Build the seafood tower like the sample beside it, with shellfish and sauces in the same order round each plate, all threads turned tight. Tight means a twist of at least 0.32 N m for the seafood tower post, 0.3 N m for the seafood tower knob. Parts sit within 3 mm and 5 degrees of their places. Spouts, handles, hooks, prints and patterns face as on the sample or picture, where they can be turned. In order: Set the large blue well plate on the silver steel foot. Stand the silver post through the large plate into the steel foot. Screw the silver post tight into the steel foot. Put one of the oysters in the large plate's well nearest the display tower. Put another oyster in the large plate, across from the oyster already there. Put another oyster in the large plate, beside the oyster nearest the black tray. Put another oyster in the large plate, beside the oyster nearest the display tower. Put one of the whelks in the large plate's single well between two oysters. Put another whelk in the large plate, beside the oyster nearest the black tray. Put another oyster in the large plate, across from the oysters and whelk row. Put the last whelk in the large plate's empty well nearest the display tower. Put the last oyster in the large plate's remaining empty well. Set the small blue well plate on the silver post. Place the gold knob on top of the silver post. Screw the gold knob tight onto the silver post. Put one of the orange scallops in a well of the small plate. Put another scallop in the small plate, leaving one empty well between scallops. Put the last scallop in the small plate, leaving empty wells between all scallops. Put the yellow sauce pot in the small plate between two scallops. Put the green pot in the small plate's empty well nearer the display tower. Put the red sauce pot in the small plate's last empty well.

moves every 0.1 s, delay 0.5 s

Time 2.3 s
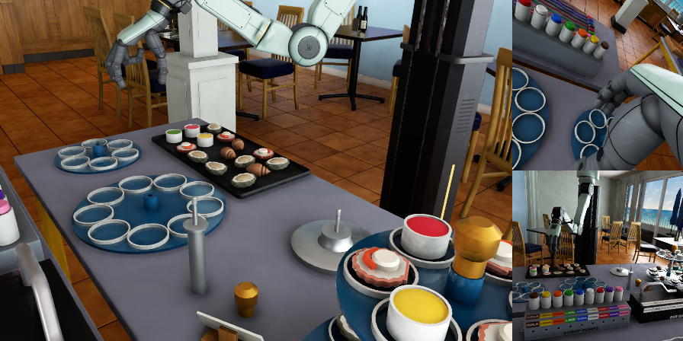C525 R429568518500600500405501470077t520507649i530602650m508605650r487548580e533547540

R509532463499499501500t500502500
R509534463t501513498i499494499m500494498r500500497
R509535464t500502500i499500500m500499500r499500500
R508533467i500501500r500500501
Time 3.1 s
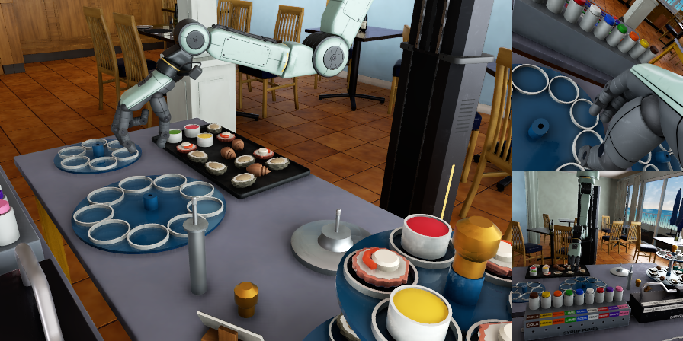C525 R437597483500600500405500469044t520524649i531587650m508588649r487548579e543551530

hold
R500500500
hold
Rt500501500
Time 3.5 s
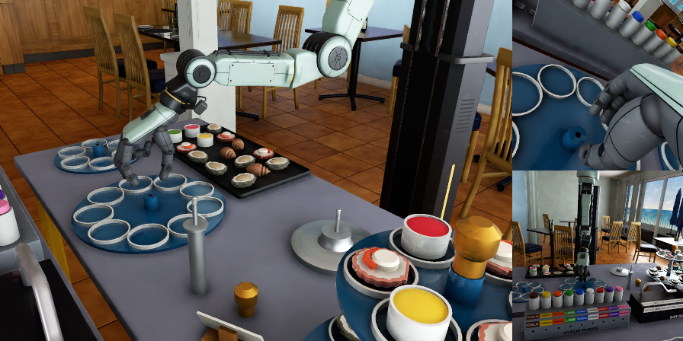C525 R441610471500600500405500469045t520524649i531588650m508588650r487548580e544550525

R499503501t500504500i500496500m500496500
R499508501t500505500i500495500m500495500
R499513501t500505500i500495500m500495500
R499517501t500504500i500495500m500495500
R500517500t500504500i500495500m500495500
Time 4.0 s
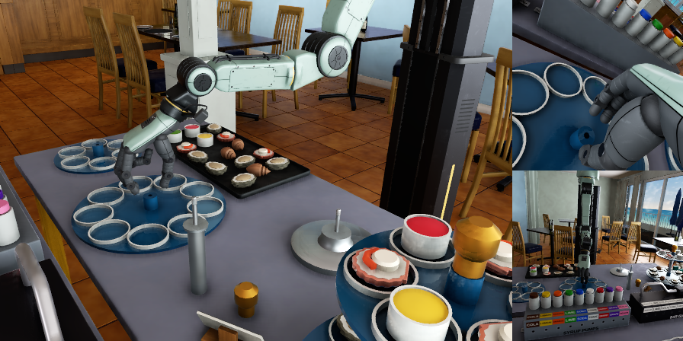C525 R441613470500600500405500469045t520524649i531588650m508588650r487548580e543550524

R500513500t500504500i500495500m500495500
R500507500t500504500i500495500m500495500
Rt500504500i500495500m500495500
R500501500t500499500i500495500m500495500
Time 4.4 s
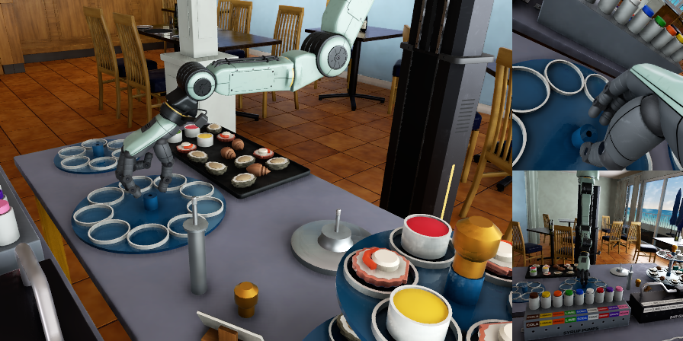C525 R441615470500600500405500469038t520528649i531584650m508584650r487548580e543550524

Ri500499500m500495500
Rt500508498i499496499m500497499r500500499
R501501501t502522494i498491497m500493496r500500497
Rt503532489i498486495m500488494r500500496
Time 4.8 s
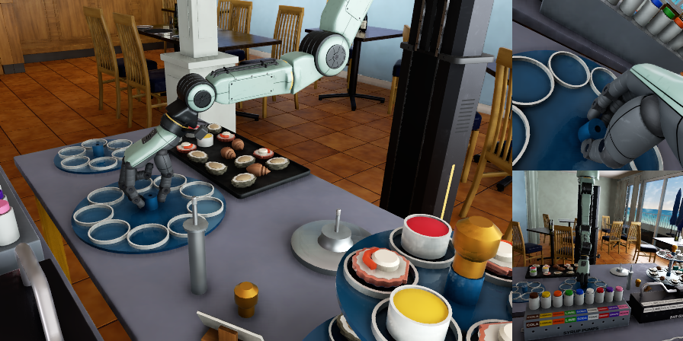C525 R440622470500600500405500469026t520532649i531578650m508578650r487548580e542549524

Rt503532489i498485495m499487494
Ri498484494m499486494r500500497
Rr500500497
Rr500500497
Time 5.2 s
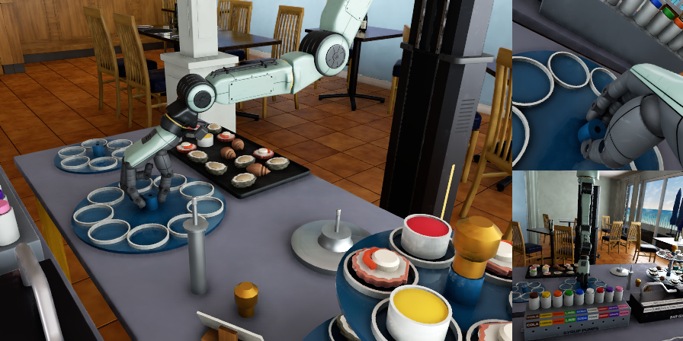C525 R440622470500600500405500469024t520532649i531575650m508574650r487548580e542549524

Rt503531489r500500497
Ri497485495r500501497
R500496500
R501489500r500501497
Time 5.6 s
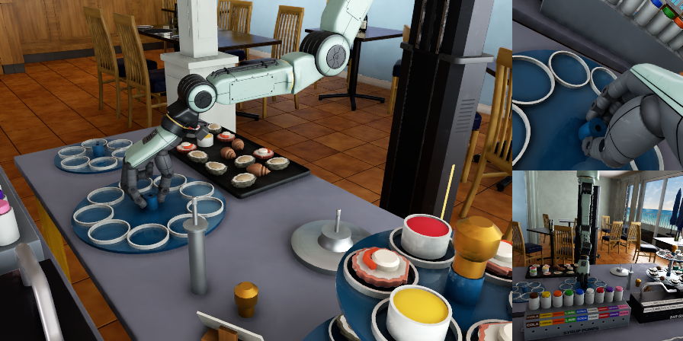C525 R440622470500600500405500469020t520535648i531575650m507574649r487549576e542549524

R508480496
R518471491
R532466488t503530489i497483494r499501498
R543469485
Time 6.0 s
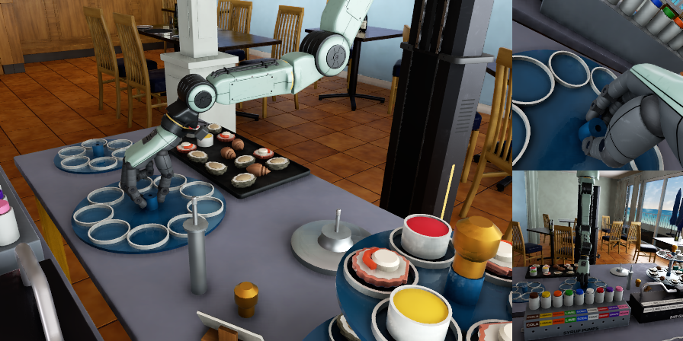C525 R440622470500600500405500469020t520535648i532574650m507573649r487549572e542549524

R547474482
R548478482500501500500
R548478482
R549479482
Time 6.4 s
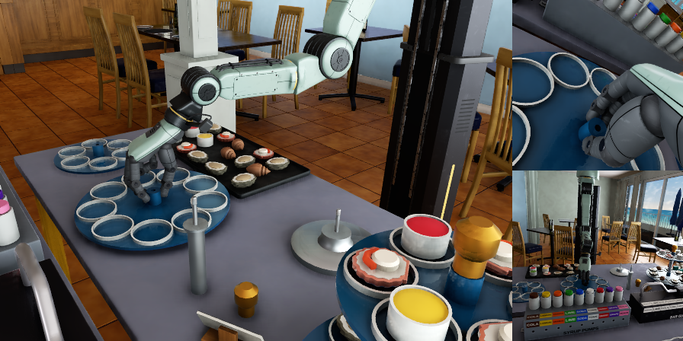C525 R444616468500600500405500469020t520536648i531575650m508574650r487550569e547552525

R550479481
R550479481
R549480481500501499500
R549481482
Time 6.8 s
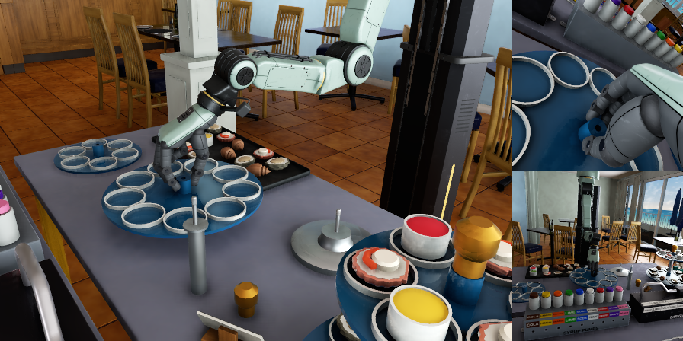C525 R464606461499600500405499469020t520536648i531575650m508574650r486551567e560556528

R550482482
R550484482
R551486481
R551488480
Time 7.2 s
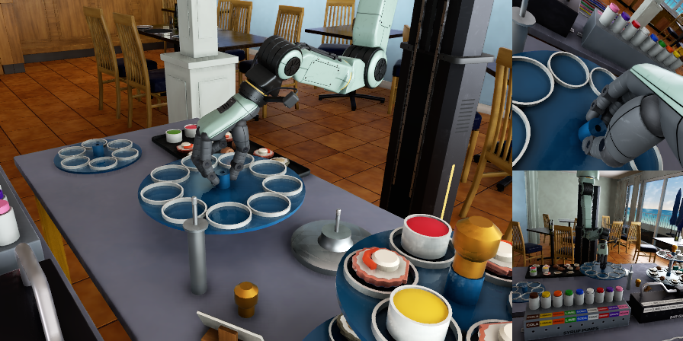C525 R486598453499600500405499470020t520536648i531575650m508574650r486551567e570559530

R551493481500501499500
R550500481
R543506484
R534508487
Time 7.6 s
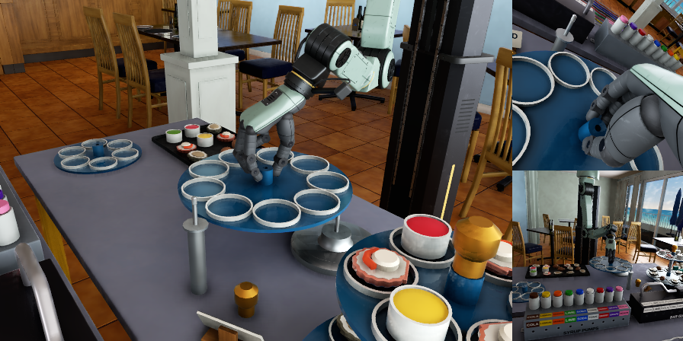C525 R508592445499600500404499471020t520536648i531575650m508574650r486551567e575559531

R522509492
R509509497
R501507500
hold
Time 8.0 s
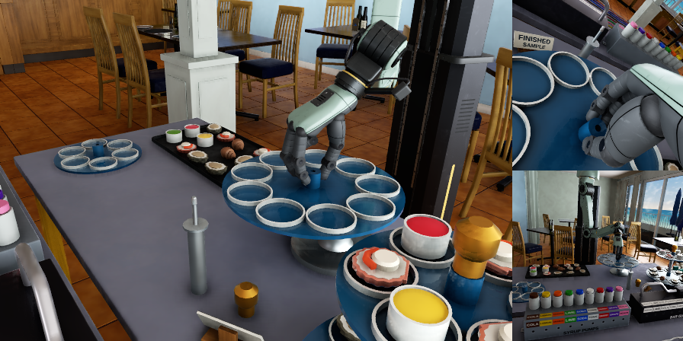C525 R528590438499600500404499472020t520536648i531575650m508574650r486551567e579559529

hold
R501495500499500500500
hold
hold
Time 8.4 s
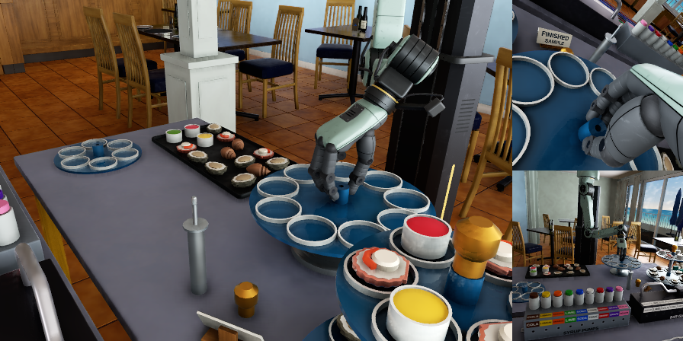C525 R541596433500600501404500472020t520536648i531575650m508574650r486551567e581559528

hold
hold
R500496501
hold
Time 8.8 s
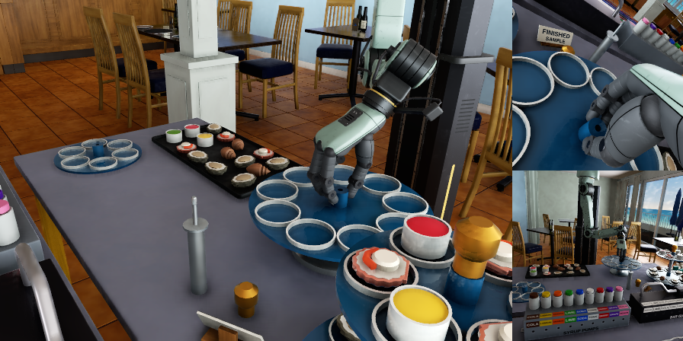C525 R541597433500600500404500472020t520536648i531575650m508574650r486551567e581559529

hold
hold
R500499501500499500500
R501501501500498500500
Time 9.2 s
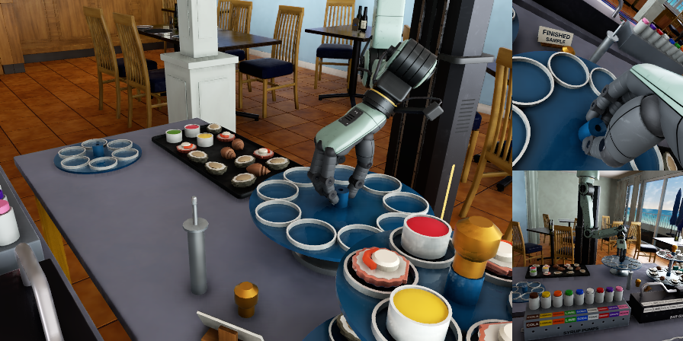C525 R541597433500600500404500472020t520536648i531575650m508574650r486551567e581559529

R501502502
R500501501
R500502501
R500502500
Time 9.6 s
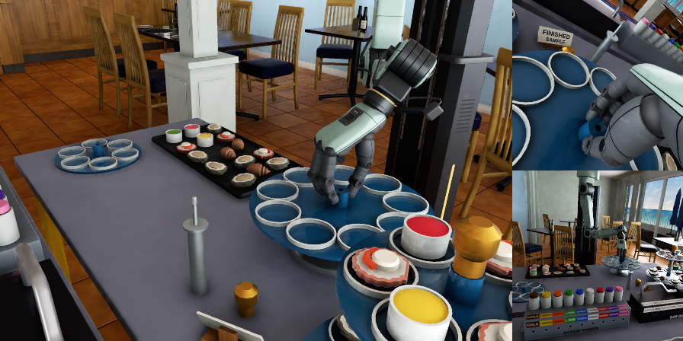C525 R541597433500600500404500472020t520536648i531575650m508574650r486551567e581559529

R501502501
R501501501
R500501501
R500501501
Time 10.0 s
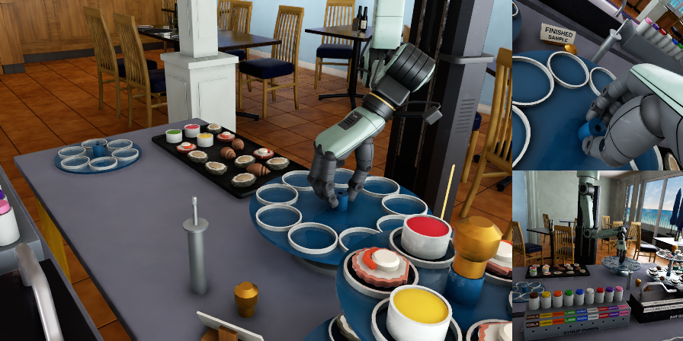C525 R541600433500600500405500470020t520536648i531575650m508574650r486551567e581559530

R500502501
R500502500
R500502500
R501501500
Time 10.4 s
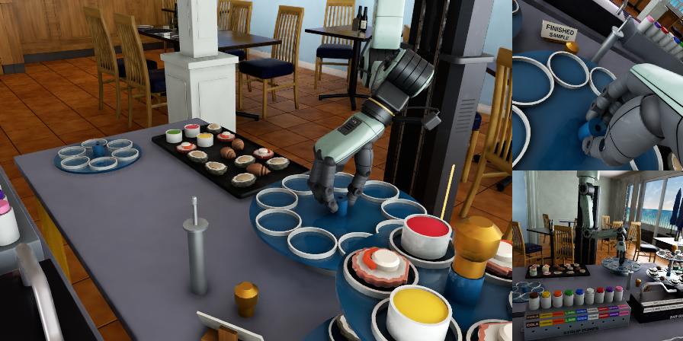C525 R541602433500600500405500470020t520536648i531575650m508574650r486551567e581559531

R501501501
R500501501
R500502501
R500502500
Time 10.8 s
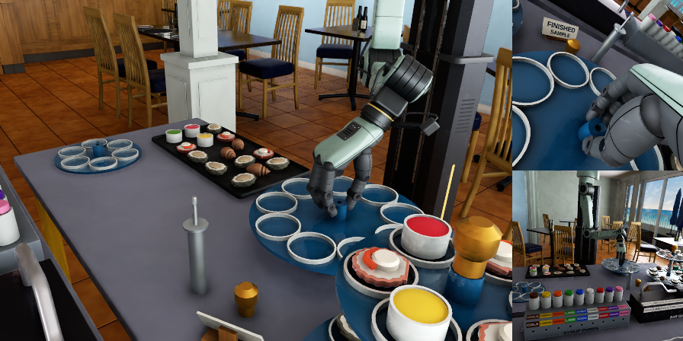C525 R541605433500600500405500470020t520536648i531575650m508574650r486551567e581560531

R500502500
R500501500
R500501501
R501501501
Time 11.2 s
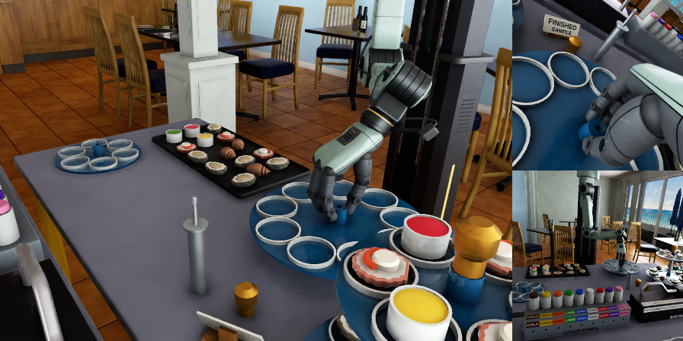C525 R541607433500600500405500470020t520536648i531575650m508574650r486551567e581560531

hold
hold
hold
R500500501t502520494i498488496m500490495r500501500
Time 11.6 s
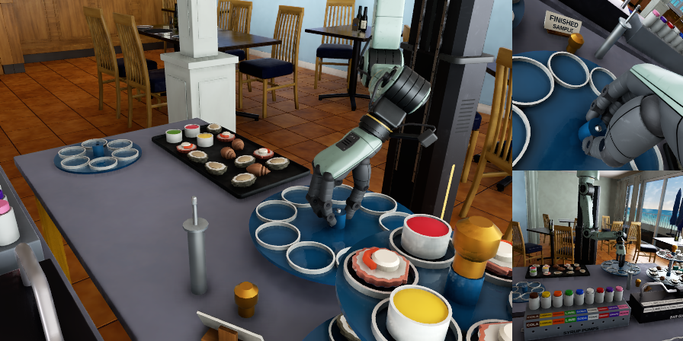C525 R541610433500600500405500470020t520536648i531575650m508574650r486551567e581560531

Rt500505499i499497499m500498499r500501500
Rt500499500i500501500m500501500r500499500
Rr500499500
R500499500i500501500m500501500
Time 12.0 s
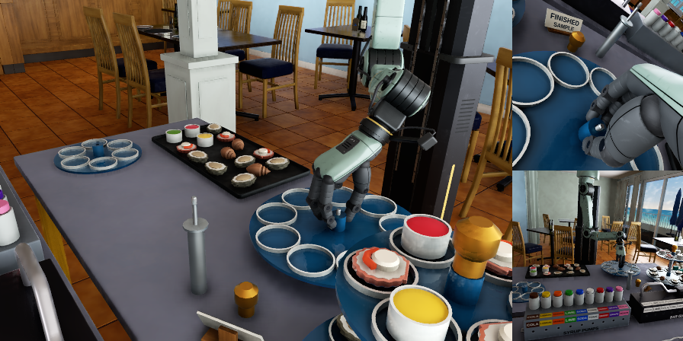C525 R541611433500600500405500470020t520536648i531575650m508574650r486551567e581560532

Rt500500499
Rt500497500i500504500m500504500
R500498501t500494499i499508499m500509499r500499505
R500492501t500491500i499510499m500512499r501498507
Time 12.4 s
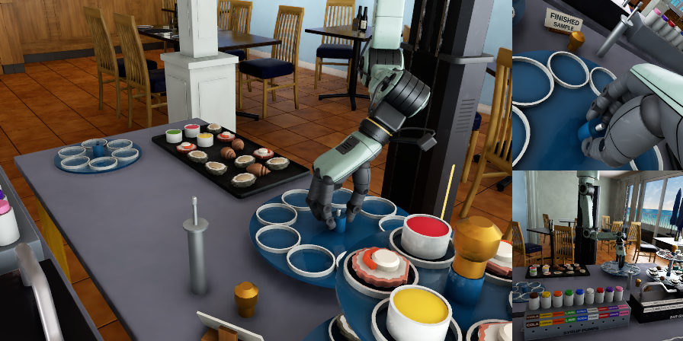C525 R541611433500600500405500470023t520534649i531576650m508575650r486551567e581560532

R500486501t500490500i499510500m500511500r501498509
R500481500t500490500i500510500m500510500r500499507
R499479499t500490500i500510500m500510500r500500505
R496483496500498500500t500492500i500508500m500508500
R491488493500495500500
R483489486500491500500r500500501
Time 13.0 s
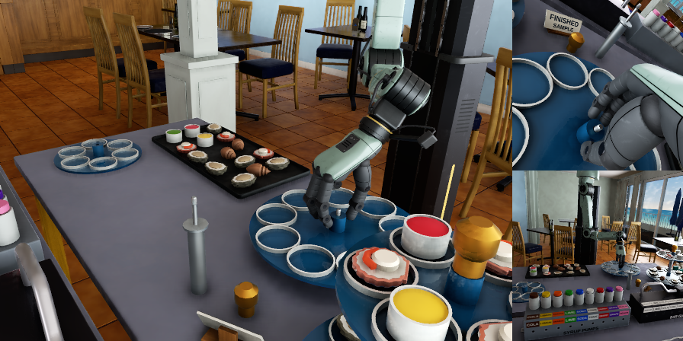C525 R541609433500600500405500470038t520527648i531584650m508584649r486549571e581560532

R475489480500488500500
R468488475500485500500
R464487471500483500500
R462487469500482500500
